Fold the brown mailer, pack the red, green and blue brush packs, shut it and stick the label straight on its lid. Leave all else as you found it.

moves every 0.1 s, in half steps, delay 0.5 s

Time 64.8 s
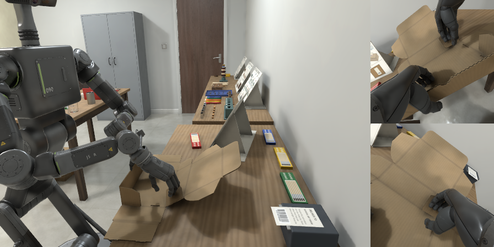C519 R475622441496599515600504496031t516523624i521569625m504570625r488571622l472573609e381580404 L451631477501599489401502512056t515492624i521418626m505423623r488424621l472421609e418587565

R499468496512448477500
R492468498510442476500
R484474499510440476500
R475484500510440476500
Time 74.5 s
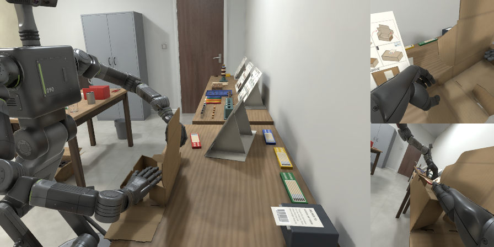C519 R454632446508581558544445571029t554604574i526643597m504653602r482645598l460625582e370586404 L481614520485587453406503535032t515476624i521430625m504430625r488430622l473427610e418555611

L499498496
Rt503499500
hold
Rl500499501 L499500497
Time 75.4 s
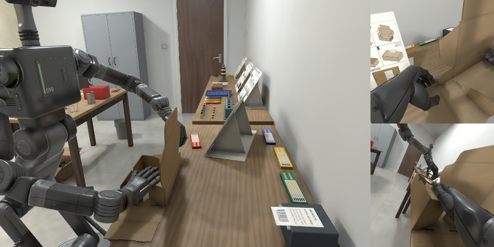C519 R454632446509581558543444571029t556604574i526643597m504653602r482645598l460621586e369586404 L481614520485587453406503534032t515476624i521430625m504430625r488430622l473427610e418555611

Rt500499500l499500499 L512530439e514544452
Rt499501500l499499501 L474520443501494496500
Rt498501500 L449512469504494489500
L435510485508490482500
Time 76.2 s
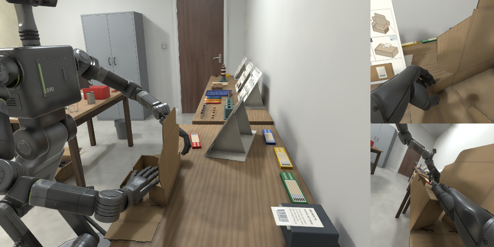C519 R454632446509581558543444571030t557603575i526643597m504653602r482645598l461623586e370586404 L484621510490585448402501521032t515476624i521430625m504430625r488430622l473427610e419565602

Rt501500500l498501497 L466510436512484458500e424576418
Rl498501497 L483506431512486458500i500503500e441562411
Rt502499500l498501496 L498504430513490460500
Rl498502495 L514502433515494467500
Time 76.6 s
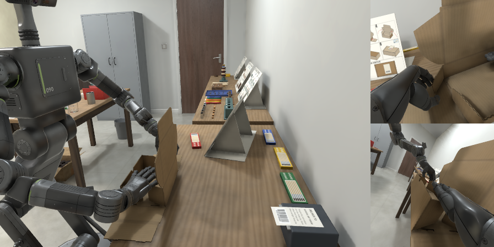C519 R454632446509581558543444571029t555604575i526643597m504653602r482645598l461621588e370586404 L472623506510588454403518513032t515476624i521428625m504430625r488430622l473427610e405578601

Rt501500500l499502495 L524504440514496477500t501501501
Rl499503495 L530502453513498487500i500499500
Rt499500500l500501498 L529500470511500493500
Rt500499500l500500501 L511494493508500496500i500498500
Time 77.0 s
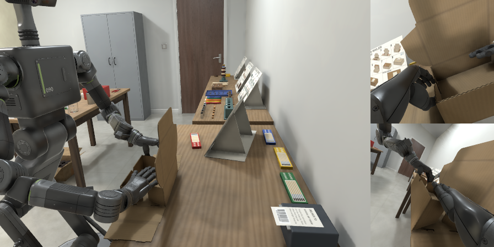C519 R454632446509581558543444571029t556604574i526643597m504653602r482645598l460621588e370586404 L466625495541584464411546505031t514476624i521430625m504430625r488430622l473427610e389594585

Rt499500500l501499502 L480484515
Rt499500500l501499502 L472474529499502516500e481498532
Rt500501500l501498503 L482468530494508538500e505490537
L494462525491512554500i500499500
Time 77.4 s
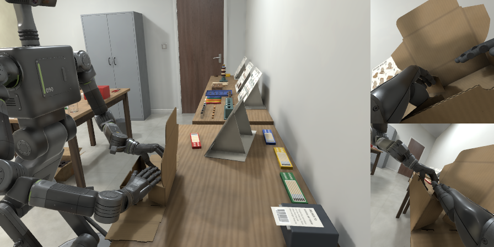C519 R454632446508581558544444571030t557604574i526643597m504653602r482645598l459624581e370586404 L470625484557578473421560507031t515477625i521432625m504430625r488430622l473427610e389599570

Rt499500500l500499503 L499460523491514560500i501498500
Rt501499500l500499502 L499460523490516562500m500499500r500499500l500499500
L488448536486520548500t500506499i500493500m500494500r500493500l500494500
Rt501500500l500498502 L473430556480522529500t500512499i500489500m500488500r500488500l500488500e528444595
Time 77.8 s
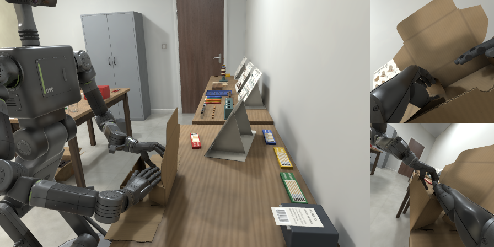C519 R454632445508581558544445571029t555604574i526643597m504653602r482645598l459625581e370586404 L468622486554580475419558509032t515477625i521431625m504430625r488430622l473427610e388599572

Rt501500501 L467434580477522518500t500513500i500488500m500488500r500488500l500488500e501426626
Rl500498502 L474448599476522515500
Rt501499501 L484468606476520515500
Rt502498501l500498502 L491484604476520515500t500501500
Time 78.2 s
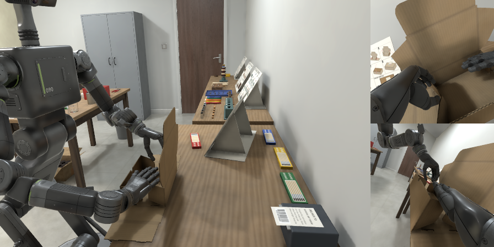C519 R454632445508581558544444571028t553605573i526643597m504653602r482645598l460624583e370586404 L466615491515593465403521515033t515477625i521429625m504430625r488429622l473427610e399593580

Rt502499501l499498502 L496496596479518512500e488358599
L502504578482512509500
Rt501500500 L503514566487508508500e490426537
Rl500499502 L502518559489508509500e475476517
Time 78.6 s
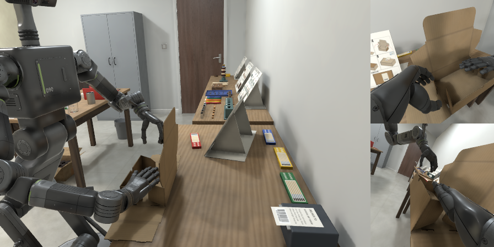C519 R454632445508581558543444571029t556604574i526643597m504653602r482645598l460623585e370586404 L459602506493587451405509529058t515490624i521417625m504417625r488417622l472414610e400578604

Rt499500500 L500528559486512510500e459524503
Rt500499500 L497554568481518513500e445576482
Rt499500500l500501499 L490572564476508509500e434592470
L479576533473478499500e411582471
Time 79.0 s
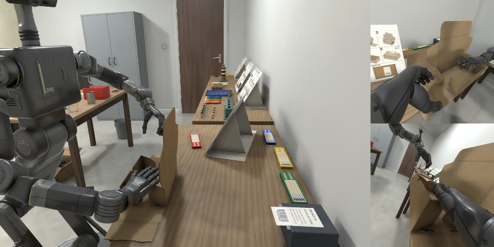C519 R454632446508581558544445571030t557603574i526643597m504653602r482645598l460621586e370586404 L456600525479577440408506540060t515491624i521416625m504416625r488416622l472413610e397551625

Rt503499501l499502498 L471574505477452494500
Rt502499501 L468572494479440493500
Rt499500500 L471568491482440492500
Rl499500500 L478564491482446492500
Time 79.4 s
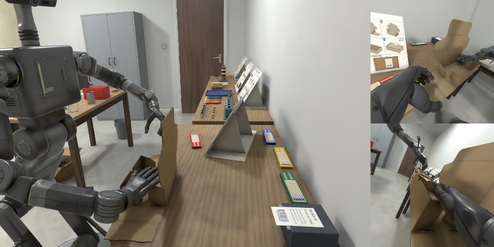C519 R454632446508581558544444571029t555604574i526643597m504653602r482645598l460621587e370586404 L456607539468569435412504547060t515491624i521416625m504416625r488416622l472413610e390554625

L486550491487458494500
Rt501500500l499500500 L494526494492478498500
Rt502499500 L501506496
hold
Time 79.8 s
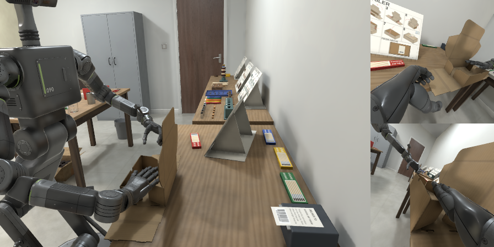C519 R454632446508581558543445571030t557603574i526643597m504653602r482645598l460624584e370586404 L451622543490555417403513520060t515491624i521416625m504416625r488416622l472413610e367572617

Rt501500500
Rt502499500l499498502
hold
hold
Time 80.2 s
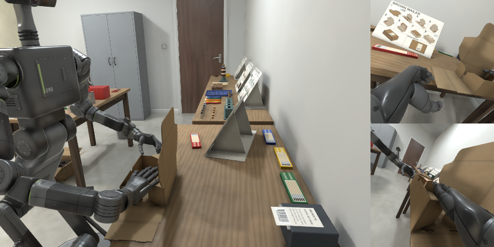C519 R454632446508581558543444571029t554604574i526643597m504653602r482645598l460625583e370586404 L448632542519547414402517488060t515491624i521416625m504416625r488416622l472413610e347585597

Rt499500500l500498502
Rt501500500
Rt502499501l500498502
Rt501500501
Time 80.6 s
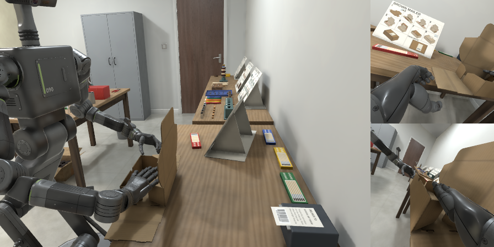C519 R454632446508581558543445571029t555604574i526643597m504653602r482645598l460625583e370586404 L448632542519546413402518488060t515491624i521416625m504416625r488416622l472413610e347585597

L503502497
Rt501499500l500498502 L499526491502498501500
Rl501498502 L494558481
L492558461500498500500
L495534444e500520460
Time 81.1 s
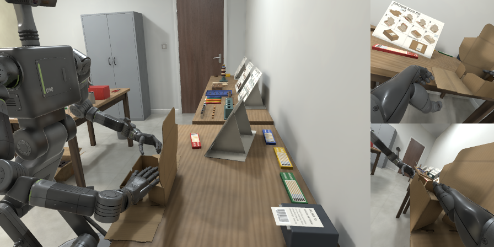C519 R454632446508581558544445571029t554604574i526643597m504653602r482645598l460622585e370586404 L448632542518546413402517489060t515491624i521416625m504416625r488416622l472413610e347585597

Rt504499500 L497494453e499500496
L499458479
L503436490503502499500
Rt499500500l499500501 L509428490504506493500
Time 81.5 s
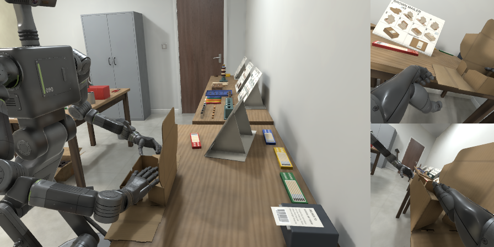C519 R454632446508581558544445571029t554604574i526643597m504653602r482645598l460621587e370586404 L448638540519547414402517488060t515491624i521416625m504416625r488416622l472413610e347588592

Rt497500500 L514426482506512487500i499500500
Rl499501500 L521430473511518480500
Rt501499500l499501499 L528438465519530466500
Rt503499501l499501499 L533450463526542452500e559512507
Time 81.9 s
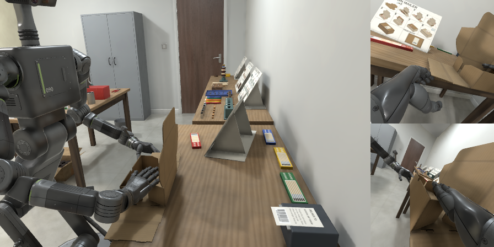C519 R454632446508581558544445571030t557604574i526643597m504653602r482645598l461621587e370586404 L447638532520547414402518487060t515491624i521416625m504416625r488416622l472413610e347589590

Rt503499501l499500500 L542462461535554440500e578522492
Rt495502500 L552470462540562429500i501498501e601522487
Rt498501500 L559472462542566423500e618512486
Rt498501500 L561472461543570421500i501498500
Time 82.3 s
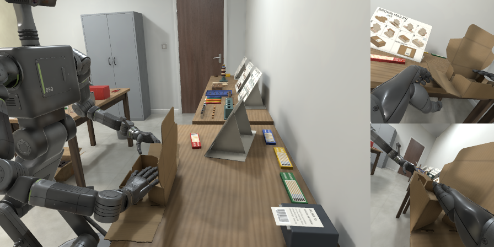C519 R454632446508581558544445571029t554604574i526643597m504653602r482645598l460622586e370586404 L449623529517550415404527496060t515491624i520416625m504416625r488416622l472413610e351584600

Rt499500500l500499501 L558472458544568424500i501498500
Rl500498501 L553470454541564427500
Rl500499501 L543472451528554442500
Rl500498501 L534478448512542462500
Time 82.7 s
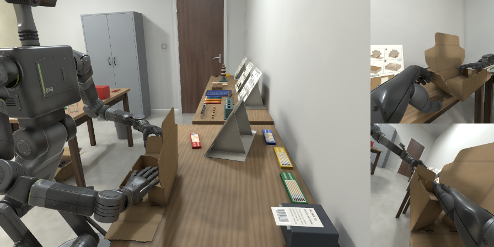C519 R454632446508581558543444571029t555604574i526643597m504653602r482645598l460624584e370586404 L457615522511564424429559539059t515491624i520417625m504416625r488416622l472413610e368588600

L517488442503526478500i500501500
L503494440503510484500
Rl500499501 L493502443508498490500i499500499
Rl500499502 L491508451510494495500
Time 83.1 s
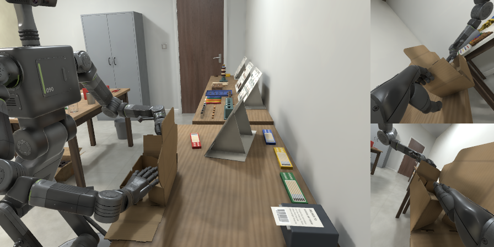C519 R454632446508581558543444571028t551605574i526643597m504653602r482645598l460623584e370586404 L469610514517578439497562578060t515491624i521416626m504416625r488416622l472413610e395586596

L492514460511494499500
L494518467513496500500i500495500m500499500r500499500l500499500
Rt500500501 L493524464515498501500i501494500
L492530460516500501500i501494500
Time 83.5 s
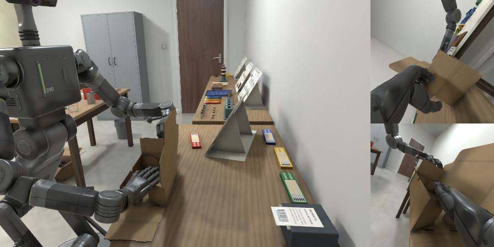C519 R454632446508581558544445571028t551605574i526643597m504653602r482645598l460622585e370586404 L474607502521577440527554580060t515491624i521416626m504416625r488416622l472413610e407586587

Rl499499501 L493524470514500502500i501495501
hold
hold
Rt499500500 Li501501500
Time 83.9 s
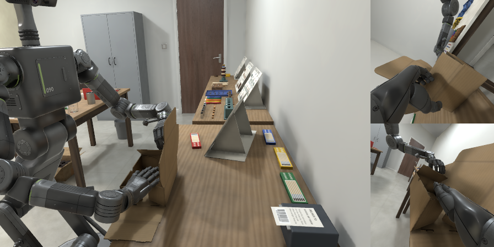C519 R454632446508581558544445571028t551605574i526643597m504653602r482645598l460622586e370586404 L472610494525581447525547585058t515491624i520419625m504416625r488416622l472413610e408587584

Rl500500501
L501502498t500501500m500499500r500499500l500499500
Rt499500500l500501500 L499514496507498498500i500502500
L499530491516496497500t500499500m500502500r500501500l500501500
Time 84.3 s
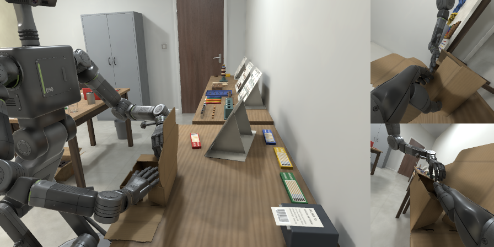C519 R454632445508581558543444571028t551605574i526643597m504653602r482645598l460622586e370586404 L471614489524586455525540588062t515491624i521412625m504415625r488415622l472412610e410587581

Rl499500500 L497534491522494497500t500498500i500505500r500502500l500503500
L498532493524492497500t500493500i500504500m500501500r500505500l500505500
R497514501l499499500 L497526495521492499500t500493500m500501500
R497510501l499499500 L499520497520494498500t500493499i500504500m500502500r500504500l500504500
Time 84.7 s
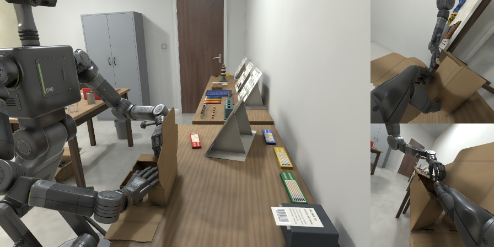C519 R454632445508581558543444571028t550606574i526643597m504653602r482645598l460623585e370586404 L471614489524586454524540588063t515491624i521412625m504415625r488415622l472412610e410587581

R498508499l499500499 L498514499520494498500t501494499m500503500r500503500
R498504499l499500500 L497512501518494497500t501494500i500505500m500503500r500503500l500503500
Rl500499501 L497510501518494497500t501495500i500505500m500503500r500503500l500503500
Rl500499501 L497508501518494497500t501495500i500505500m500503500r500503500l500503500
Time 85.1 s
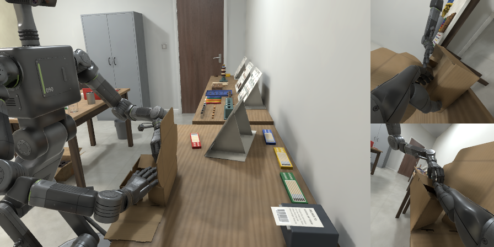C519 R454632446509581558543444571028t549606574i526643597m504653602r482645598l460624585e370586404 L470621488527591468521527594058t515489625i521415625m504417625r488417622l472415610e411587580

L499506504517494499500t501495500i500504500m500503500r500504500l500503500
L500506506515496499500t501495500i500504500m500503500l500503500
L501510509511496499500t501496500i500504500m500503500r500503500l500503500
Rl501500501 L502514513506498502500t500495499i500504500m500503500r500503500l500503500
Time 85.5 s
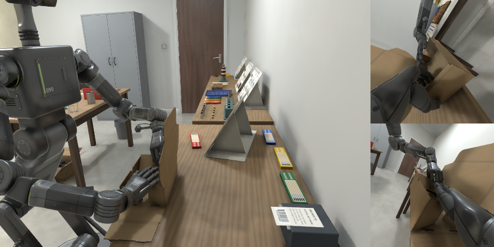C519 R454632445508581558544445571028t549606574i526643597m504653602r482645598l459623584e369586404 L470624489530594482517514598050t514484624i521418625m504419625r488421622l472419610e413586579

L500512513t500496499i500504500m500503500r500503500l500503500
Rl501499502 L499506508502500501500t500496499i501504500m500503500r500503500l500503500
Lt500497500i501504500m500503500r500503500l500503500
Rl500499500 L499498502
